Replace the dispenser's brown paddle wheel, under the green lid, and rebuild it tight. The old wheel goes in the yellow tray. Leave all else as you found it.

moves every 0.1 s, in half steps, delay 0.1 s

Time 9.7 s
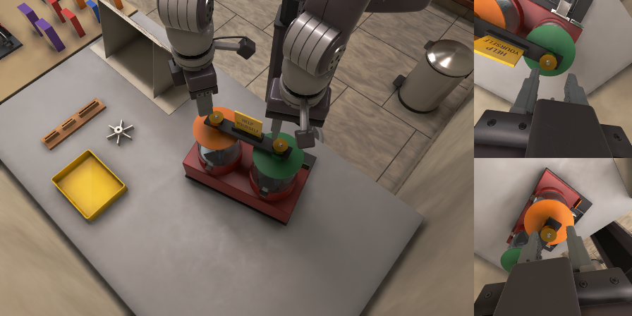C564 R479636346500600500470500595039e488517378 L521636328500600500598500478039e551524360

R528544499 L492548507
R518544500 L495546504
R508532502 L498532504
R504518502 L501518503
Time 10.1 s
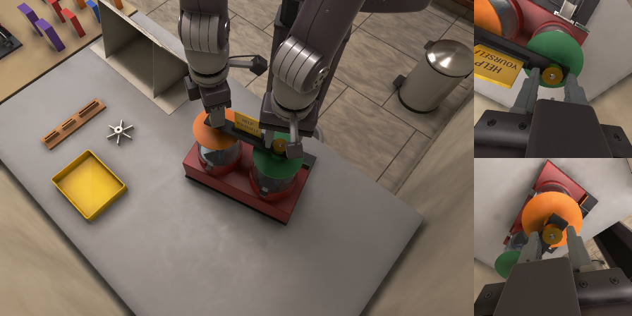C564 R485646345500600500470500595039e490524372 L519647329500600500598500479039e546531358

hold
R501500503
hold
hold
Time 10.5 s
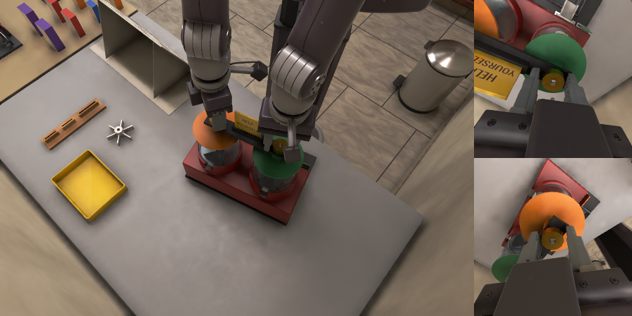C564 R485648345500600500470500595039e490526370 L519649329500600500598500479039e546533357

R502498501500500500482 L502498501500500500482
hold
hold
hold
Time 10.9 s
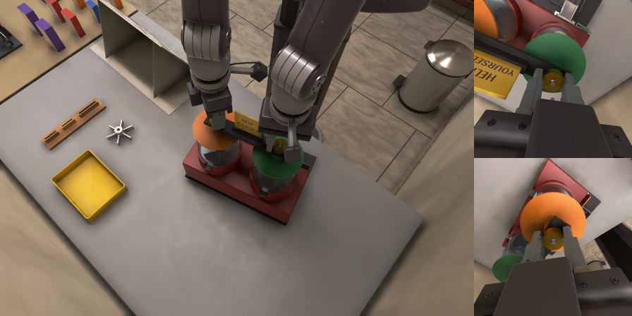C564 R485648345500600500470500595030e490526370 L519649329500600500598500479030e546533357

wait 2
R503498504500456500500 L501498503500456500500
R503498504500410500500 L501498503500410500500
R502498505500396500500 L501498503500396500500
R502498505501394498500 L501498503500396500500
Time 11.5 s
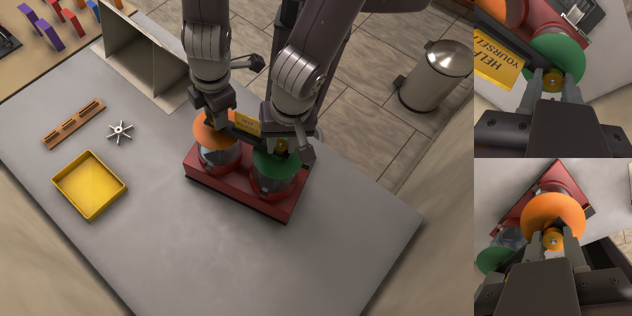C564 R485648345500600500440500580030e490526370 L519649329500600500599500513030e546533357

R502498505501392498500 L501498503500394500500
R502498505501394498500 L499498502499394502500
R500498504501394498500 L499498502499394502500
R500498504501392498500 L499498502499394502500
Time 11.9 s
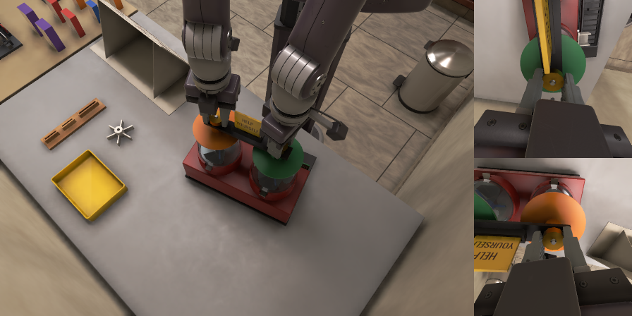C564 R485648345500600500401500512030e490526370 L520649329500600500559500581030e546533357

R499498506501392498500 L499498502499394502500
R499498506501392498500 L499498502499394502500
R499498506501392498500 L500498500499394502500
R499498506501394498500 L500498500499394502500
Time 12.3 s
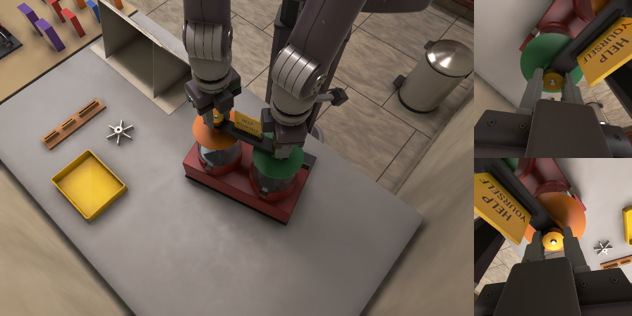C564 R485648345500600499424499436030e490526371 L520649329500600500482500598030e546533357

R497498505501394498500 L500498500500394500500
R497498505503392499500 L500498500500394500500
R498498504502394501500 L500498500500394500500
R498498504500394500500 L500498500500394500500
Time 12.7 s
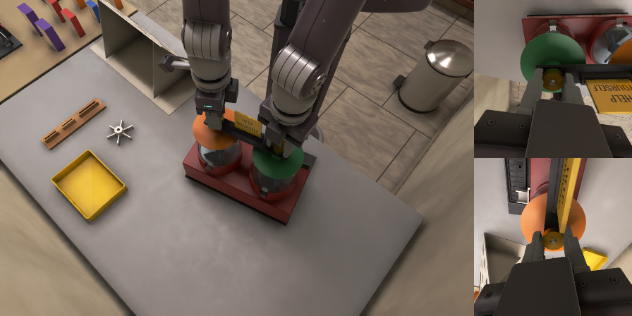C564 R485648345500600499494499400030e490526371 L519649329500600500416500555030e546533357

R498498504500394500500 L500498500500396500500
R498498504500400500500 L500498500500402500500
R498498504500438500500 L501498498500438500500
R498498504500478500510 L501498498500478500510
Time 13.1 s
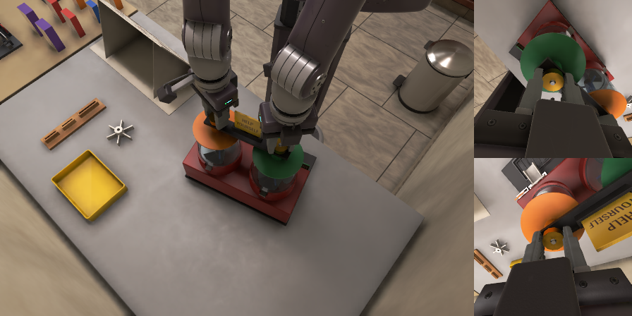C564 R485648345500600500567500426030e490526371 L519649329500600500402500479030e546533357

R499498502500496500509 L501498498498498499509
R499498502
hold
R501498503500508500500 L503498504500508500500
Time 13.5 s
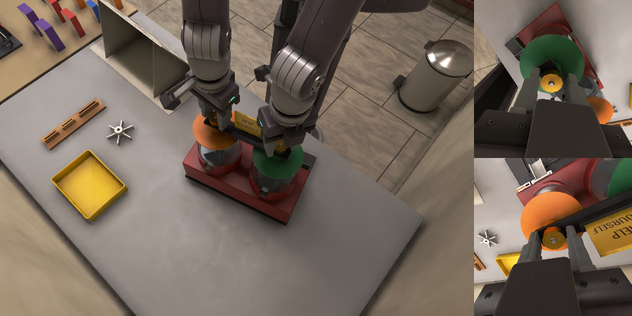C564 R485648345500600500574500432039e490526371 L519649328500600500405500470039e546533357

R501498503500546500500e497498492 L503498504500546500500e503502499
R502498501502584501500 L503498504500584500500
R504498502502602501500 L502498501500602500500
R503498504499604502500 L502500501500604500500
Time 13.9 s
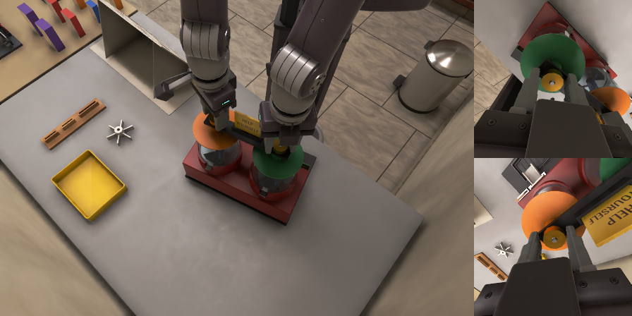C564 R485648345500600500547500411039e489526370 L519649329500600500400500504039e546533358

R501498503499606502500 L501498503500606500500
R501498503502606501500 L501498503500606500500
R502498501502608501500 L501498503500608500500
R502498501499606502500 L502498501500606500500
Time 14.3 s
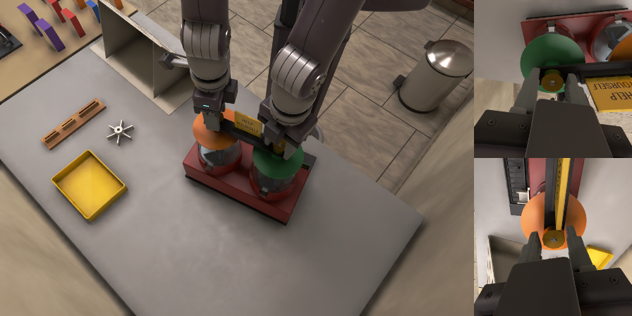C564 R485648346500600500468500405039e490526370 L519649329500600500434500575039e546533358

R502498501499604502500 L502498501500604500500
R502498501500606500500 L502498501500606500500
R502498501500608500500 L501498503500606500500
R501498503502606501500 L501498503500606500500
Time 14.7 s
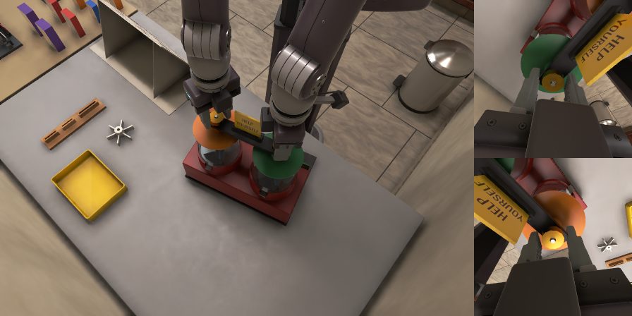C564 R485648345500600500409500458039e490526370 L519649329500600500509500600039e546534357

R501498503502604501500 L504500502500604500500
R502498501499606502500 L504500502499606502500
R502498501499604502500 L502498501499604502500
R503498504500604500500 L501498503498606499500
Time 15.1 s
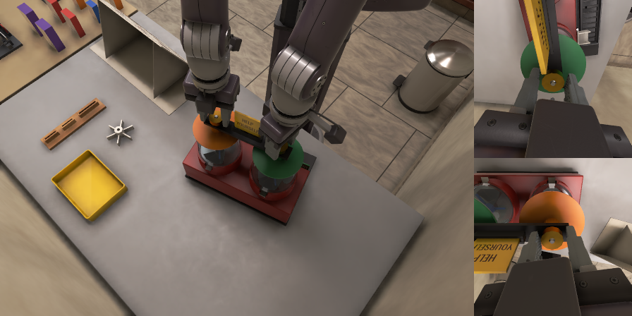C564 R485648345500600500407500538039e490526370 L519649329500600501579500562039e546534357

R503498504500606500500 L501498503498606499500
R501500503500598500500 L501498503500598500500
R502500501500560500500 L502498501500560500500
R502498501
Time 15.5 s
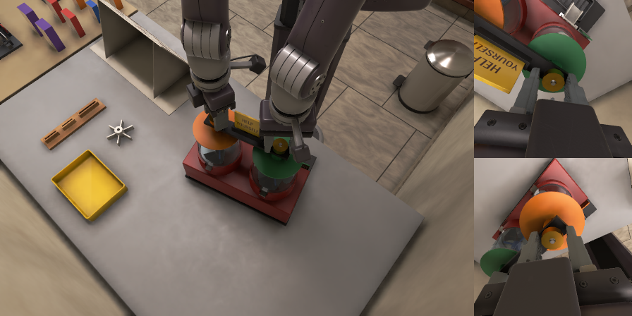C564 R485648345500600500462500592039e490526370 L519649329500600500599500487039e546534358

hold
hold
hold
R501498503500500500482 L503498504500500500482
hold
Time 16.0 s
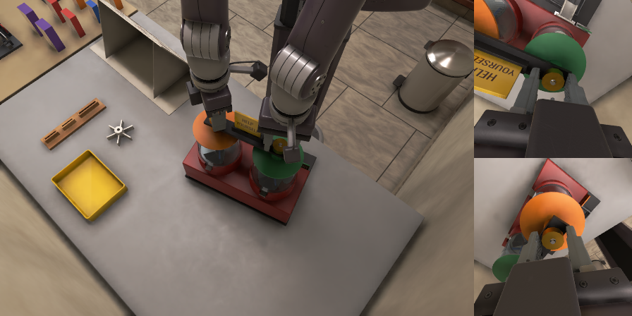C564 R485648345500600500470500595039e490526370 L519649329500600500598500479039e546534358

hold
hold
hold
hold
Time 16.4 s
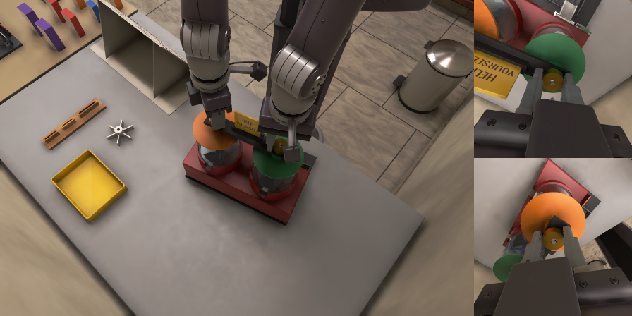C564 R485648345500600500470501595030e489526370 L519649329500600500598500478030e546533358

R503500504502492501500 L502498501500492500500
R503500504500454500500 L502498501500454500500
R503500504500414500500 L502498501500414500500
R502498505500398500500 L502498501499398502500
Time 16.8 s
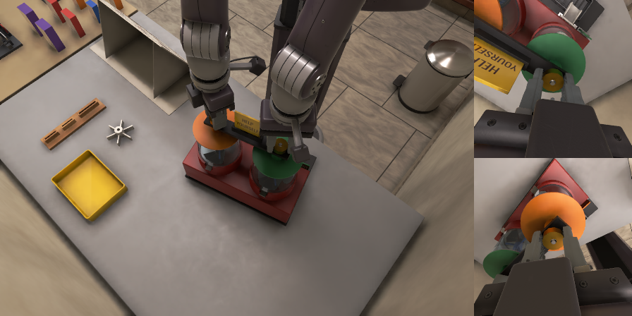C564 R485648345500600500448500586030e490526370 L519649329500600500600500503030e546534358

R502498505500394500500 L500498500499394502500
R502498505500392500500 L500498500500394500500
R502498505501392498500 L500498500499394502500
R501498507501394498500 L500498500499396502500
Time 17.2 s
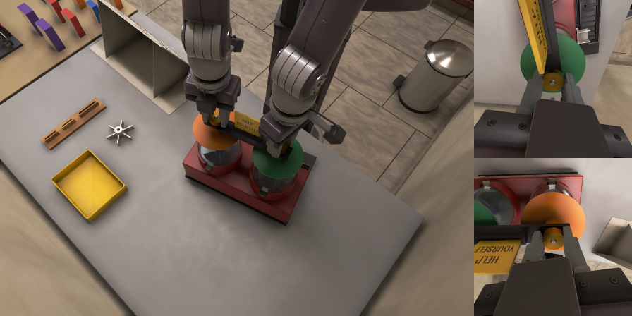C564 R485648345500600500402500522030e490526370 L519649329500600500567500574030e546534358

R501498507501392498500 L500498500500394500500
R499498506501394498500 L500498500500394500500
R499498506501392498500 L500498500500394500500
R499498506501392498500 L500498500500394500500
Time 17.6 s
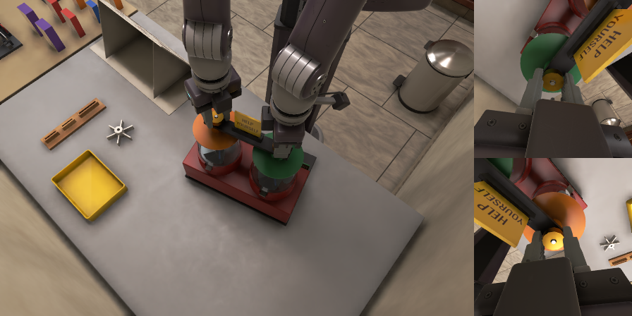C564 R485648345500600499417500444030e490526371 L519649329500600500492500600030e546534358

R497498505501394498500 L500498500500394500500
R497498505503392499500 L500498500500392500500
R497498505502394501500 L500498500500394500500
R497498505500394500500 L500498500500394500500
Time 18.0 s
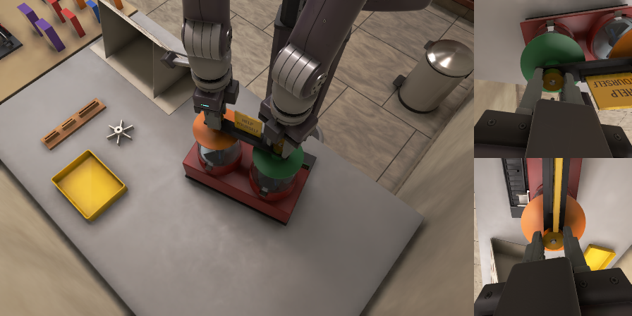C564 R485648345500600500484500401030e490526371 L519649329500600500422500563030e546534358

R498498504500392500500 L500498500500394500500
R496498503500394500500 L500498500500396500500
R496498503500400500500 L500498500500402500500
R496498503500438500500 L500498500500438500500
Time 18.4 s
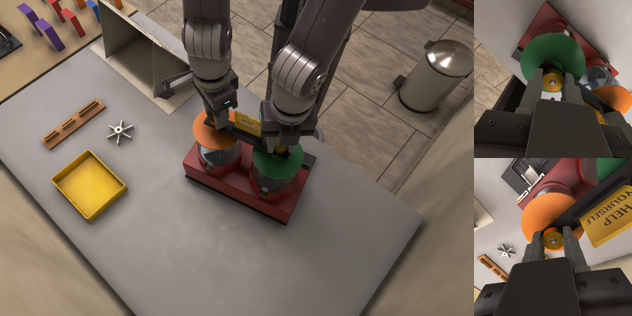C564 R485648345500600500560500420030e490526371 L519649329500600500401500488030e546534358

R497498501500478500500 L500498500500478500500
hold
hold
R497498501500500500510 L500498500500502500510
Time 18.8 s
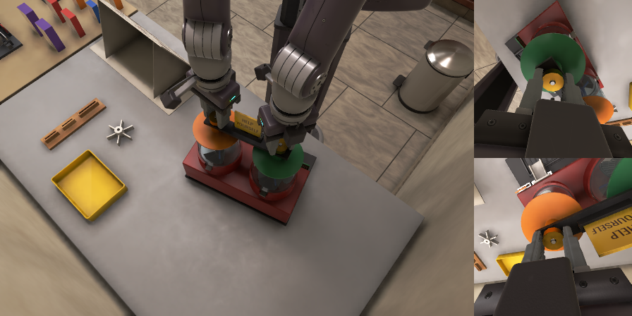C564 R485648345500600500574500432030e490526371 L519649329500600500405500469030e546534358

R497498501500500500509 L500498500500502500509
hold
hold
hold
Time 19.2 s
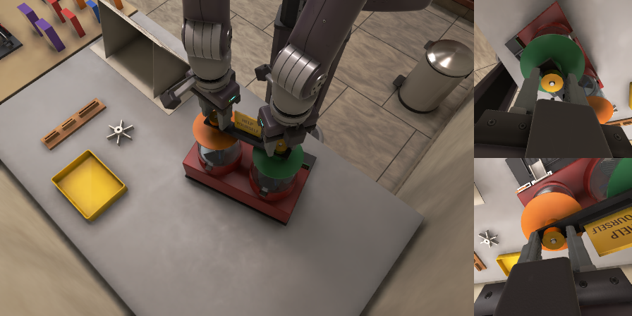C564 R485648345500600500574500432039e490526371 L519649329500600500405500470039e546534358

R501498503
R503498504500508500500 L504498502500508500500
R504498502500544500500 L504498502500544500500
R502498501499584502500 L501498503500584500500
